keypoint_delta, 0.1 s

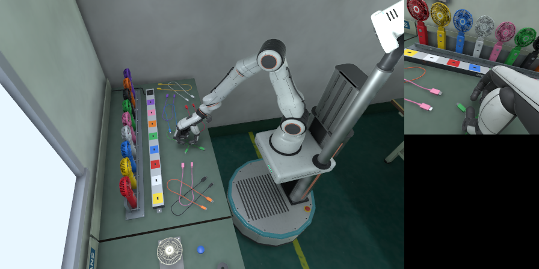R -98 1102 841, -4 93 -36, -100 -3 2, 6, tips 24 47 155, 25 86 156, 9 62 106, -14 57 94, -31 56 84. Base. Camera 1137, -1 77 64, 100 1 0

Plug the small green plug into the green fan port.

R509505499494502502486502508t500500500i500500500m500500500r500500500l501501500 B500500500
